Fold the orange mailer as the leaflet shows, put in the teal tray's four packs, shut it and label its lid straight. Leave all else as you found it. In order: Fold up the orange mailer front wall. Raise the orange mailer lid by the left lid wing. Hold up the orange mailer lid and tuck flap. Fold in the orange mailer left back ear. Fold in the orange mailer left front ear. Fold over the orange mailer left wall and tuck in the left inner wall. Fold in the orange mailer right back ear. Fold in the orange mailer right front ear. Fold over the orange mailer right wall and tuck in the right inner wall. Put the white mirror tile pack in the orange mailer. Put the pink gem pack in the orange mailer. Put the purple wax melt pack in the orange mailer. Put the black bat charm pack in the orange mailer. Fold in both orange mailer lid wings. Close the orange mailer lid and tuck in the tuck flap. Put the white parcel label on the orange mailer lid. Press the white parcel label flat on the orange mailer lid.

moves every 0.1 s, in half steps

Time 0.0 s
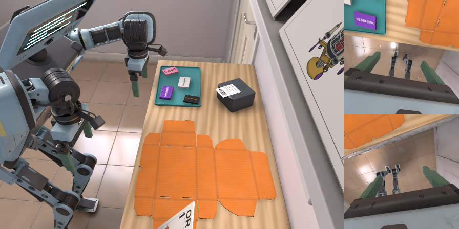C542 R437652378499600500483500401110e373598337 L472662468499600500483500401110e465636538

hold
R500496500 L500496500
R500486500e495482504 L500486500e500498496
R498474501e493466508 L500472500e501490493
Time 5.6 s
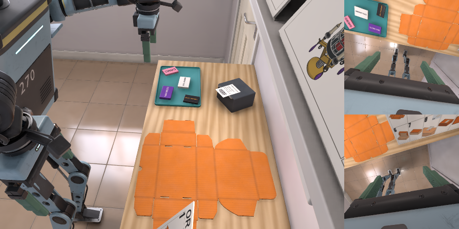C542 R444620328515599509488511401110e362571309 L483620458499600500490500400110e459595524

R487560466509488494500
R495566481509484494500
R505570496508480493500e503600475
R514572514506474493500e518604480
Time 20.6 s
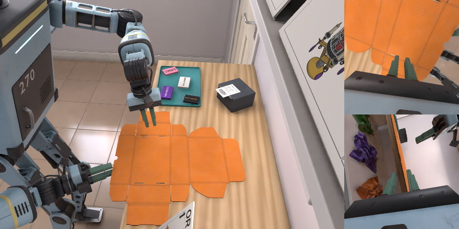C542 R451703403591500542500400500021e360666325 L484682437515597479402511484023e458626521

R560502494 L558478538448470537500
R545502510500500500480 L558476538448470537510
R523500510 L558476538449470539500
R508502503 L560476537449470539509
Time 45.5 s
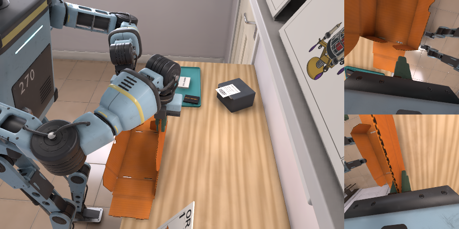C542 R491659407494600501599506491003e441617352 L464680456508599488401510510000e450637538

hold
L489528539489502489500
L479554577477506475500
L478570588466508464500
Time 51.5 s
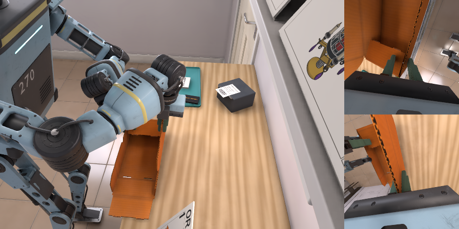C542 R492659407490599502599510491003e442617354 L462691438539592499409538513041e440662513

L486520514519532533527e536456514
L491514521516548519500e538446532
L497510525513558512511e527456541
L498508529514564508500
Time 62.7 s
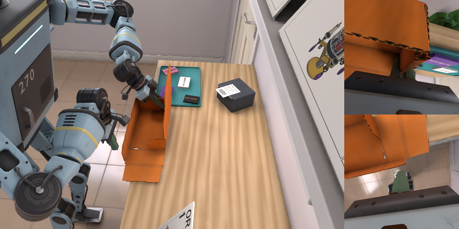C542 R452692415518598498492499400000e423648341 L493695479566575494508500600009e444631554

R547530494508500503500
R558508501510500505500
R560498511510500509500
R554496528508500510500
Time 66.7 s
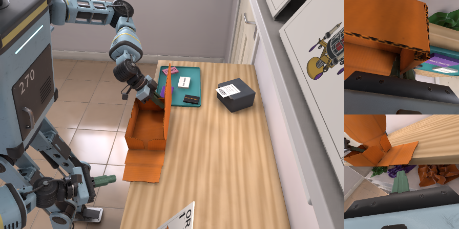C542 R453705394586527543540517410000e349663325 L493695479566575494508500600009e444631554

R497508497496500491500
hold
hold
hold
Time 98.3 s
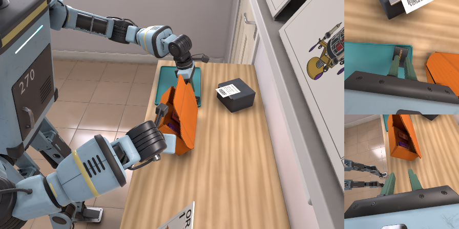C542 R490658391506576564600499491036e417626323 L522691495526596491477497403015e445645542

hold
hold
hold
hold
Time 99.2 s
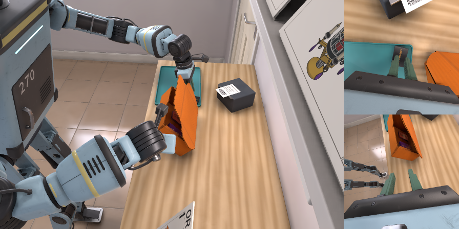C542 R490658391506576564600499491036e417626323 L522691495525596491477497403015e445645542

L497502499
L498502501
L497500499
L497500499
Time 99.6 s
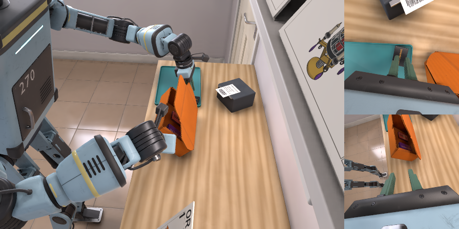C542 R490657391506576564600499491036e417626322 L522689495525596493476499403015e445644542

L497500499
L497500499
L497500499
L497498499
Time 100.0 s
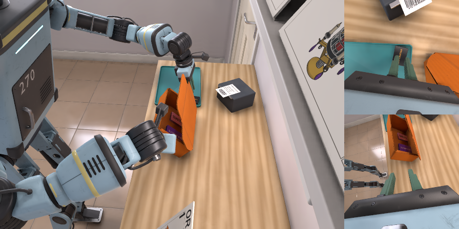C542 R490657391506576564600499491036e417626322 L522688495526596494476500403015e445643542

L497498499
L499498498
L499498498
L499496498
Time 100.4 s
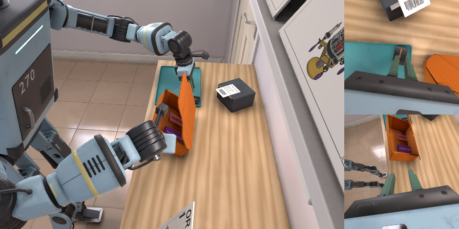C542 R490657391506576564600499491036e417626322 L522686495526596494476500403015e446643542

L497494499
L497492499
L499490498e503488503
L499486498
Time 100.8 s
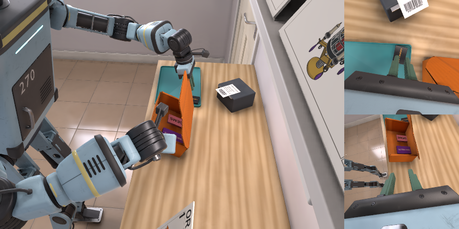C542 R490657391506576564600499491036e417626323 L521685495525597494477500403015e446641543

L500480500
L500476500
L500472500
L500476500
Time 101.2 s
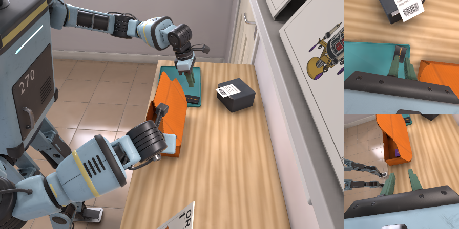C542 R490657391506576564600499491036e417626323 L521679495526597494476500403015e447639543

L500486500
hold
hold
L503500503497522497505
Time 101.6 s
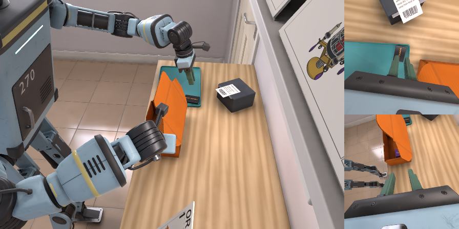C542 R490657391506576564600499491036e417626323 L521677495525597494477501403015e447638543

L505500507492546497500
L504502511490566495500
L504502511486580492504
L504504509486586491500
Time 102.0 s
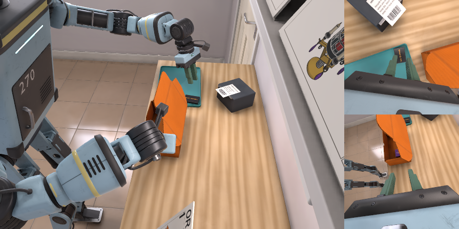C542 R490657391506576564600499491036e417626323 L522677497522594476435496424024e445638548

L502508506486586492504
L501520497486584492500
L499534487486584491503
L499544481488582492500
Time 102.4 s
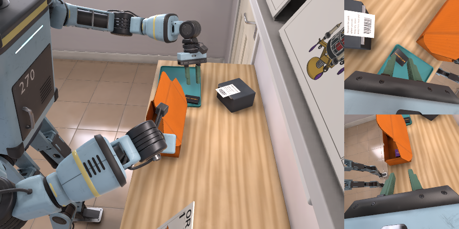C542 R490657391506576564600499491036e417626323 L523681496506590456403496478031e447638544

L498544479488580492500
L496548484491562493500
L497558493494534496500
L500546500499514498500
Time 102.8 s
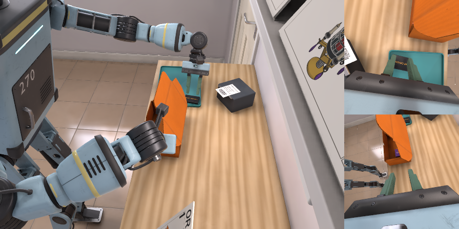C542 R490658391506576564600499491036e417626323 L522692493489586451403500523031e452637530

L500522500
hold
L499502503500500500500
L501500502
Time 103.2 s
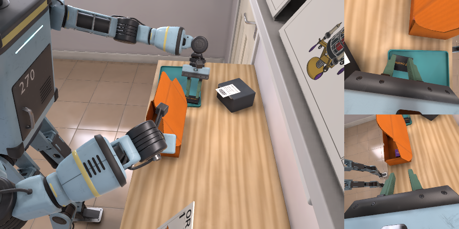C542 R490657391506576564600499491036e417626323 L522695493488586451403500525031e453637529

hold
hold
L497502499
L495506498
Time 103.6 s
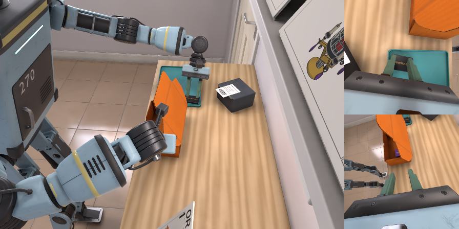C542 R490658391506576564600499491036e417626323 L522695493488586451403500525031e453637529

L494508500
L494508500
L496508500
L497506499
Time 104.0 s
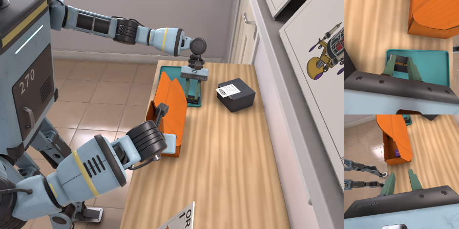C542 R490658391506576564600499491036e417626323 L521697493488586451403500524031e452639530

L499504498
L500504500
L500506500
L500506500
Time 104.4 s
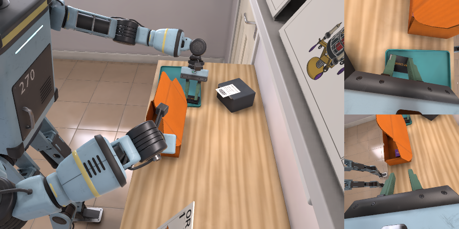C542 R490658391506576564600499491036e417626323 L521698493488586451403500525031e452639530

L500504500
L500500500
hold
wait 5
L498502501
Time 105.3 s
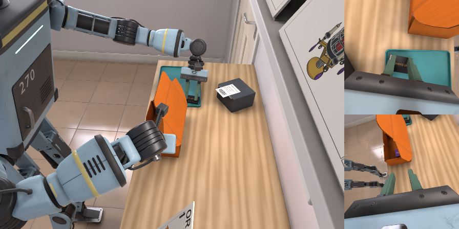C542 R490658391506576564600499491036e417626323 L521698493488586451403500525031e452639529

L493502503
L483502507
L480502508
L478502509
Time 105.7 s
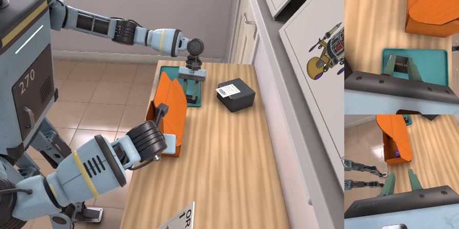C542 R490658391506576564600499491036e417626323 L518698494488587451403501524031e449642534

L480502508
L481502507
L487494505
L494486500500500500540
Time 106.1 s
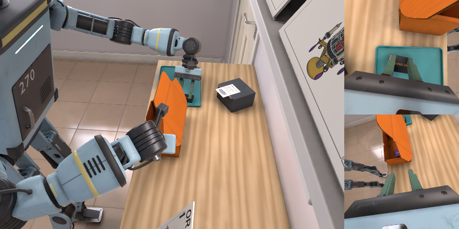C542 R490658391506576564600499491036e417626323 L514698495488587451403500524031e446644539

L499482498500500500540
L500484500500500500540
L500488500500500500528
hold
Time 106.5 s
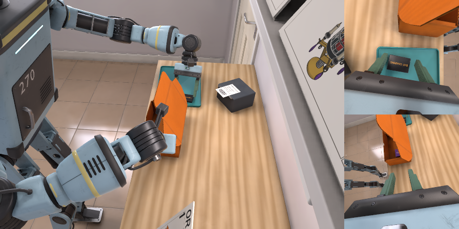C542 R490658391506576564600499491036e417626323 L514694495488587451403501524074e446643541

hold
hold
L503512503500502500497
L507524506
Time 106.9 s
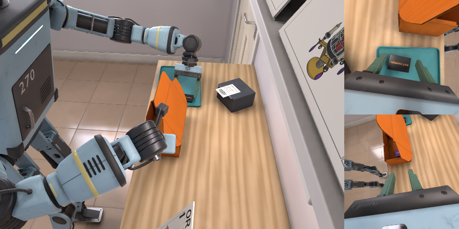C542 R490657391506576564600499491036e417626323 L514696496488587451403501525077e446643540

L504528505
L501524502
L500516500
L500506500
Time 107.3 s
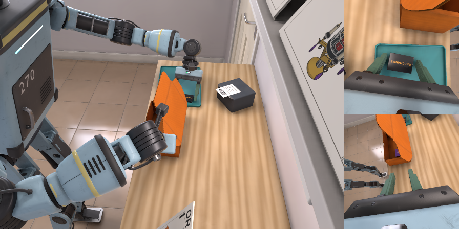C542 R490658391506576564600499491036e417626323 L515700496488587451403500525077e447644538

hold
L500500500500500500495
hold
hold
L500500500500500500495
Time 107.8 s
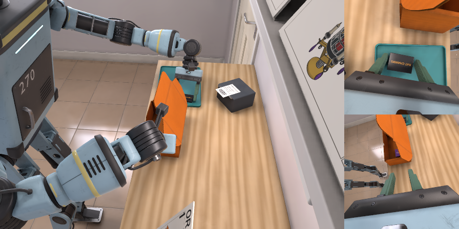C542 R490658391506576564600499491036e417626323 L515700496488587451403500525072e447644538

hold
L500500500500500500495
hold
hold
L500500500500500500495
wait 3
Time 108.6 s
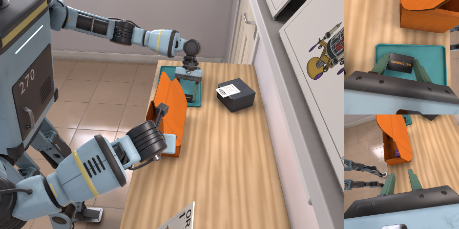C542 R490658391506576564600499491036e417626323 L515700496488587451403501525064e447644538

L491474504500498500500
L481450507500494500500
L471448507500478500500
L462458502499462503500
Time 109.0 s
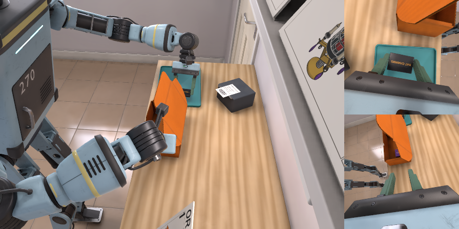C542 R490657391506576564600499491036e417626323 L511692497492587451402501517064e442645546

L457462500499454503500e444508576
L452464499500444500500
L445466498498436501500
L443466490498434501500e438508554
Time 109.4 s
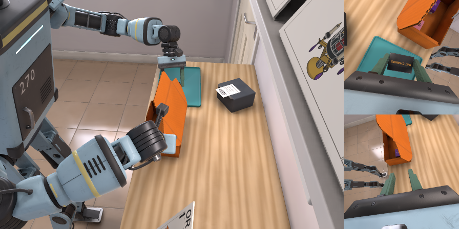C542 R490658391506576564600499491036e417626323 L501684497513587452403501476064e429646563

L448468482498432501500e453510533
L455472468498432501500
L465480443500434500500
L474486418501434502500
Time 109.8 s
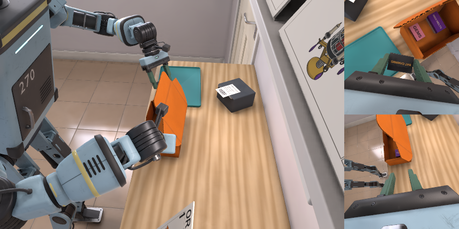C542 R490657391506576564600499491036e417626323 L491678489535587464427501432064e423649565

L481490398498432501500
L484492388500432500500
L489500390500434500500
L497512398500440500500
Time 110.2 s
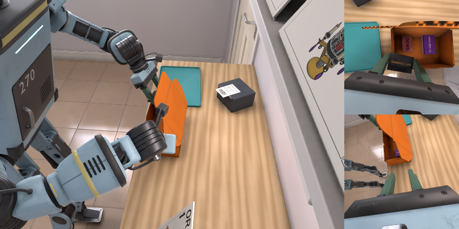C542 R490658391506576564600499491036e417626323 L487677469546587482463500407064e435660540

L513534428499460498500
L527554466499482498500
L536564492
L536562499
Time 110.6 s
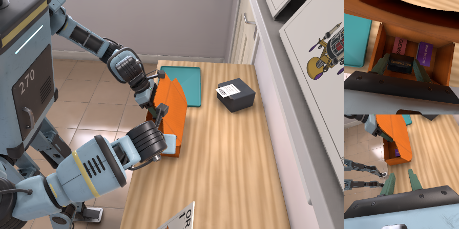C542 R490658391506576564600499491036e417626323 L491686456550586494488500401064e436665526

L530550499
L521536498
L514528499
L511526500500500500514
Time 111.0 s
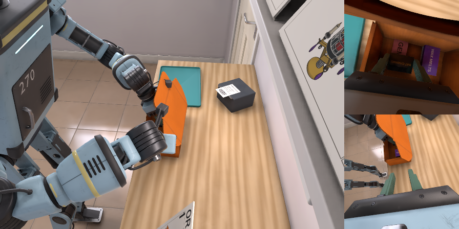C542 R490658391506576564600499491036e417626323 L497696456550586494487500401064e435666525

L507518502500500500511
hold
hold
hold
hold
